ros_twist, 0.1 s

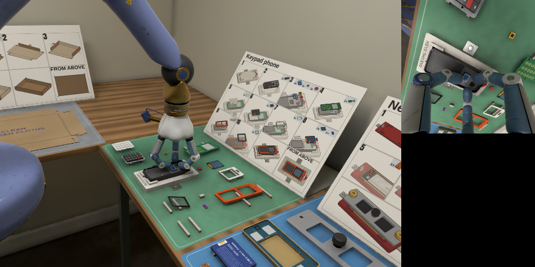R 533 5 849, 1 0 -100, 100 4 1, 22, tips 0 -20 132, 16 9 133, -17 9 133. Camera 205 -632 1293, 48 76 -44, 86 -50 7

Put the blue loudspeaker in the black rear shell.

twist: {linear: {x: 0.002, y: 0.000, z: 0.049}, angular: {x: 0.00, y: 0.00, z: 0.00}}
gripper: {position: 0.022}
thumb: {thumb_x: 0.000, thumb_y: 0.000, thumb_z: 0.000}
index: {index_x: 0.000, index_y: 0.000, index_z: 0.000}
middle: {middle_x: 0.000, middle_y: 0.000, middle_z: 0.000}
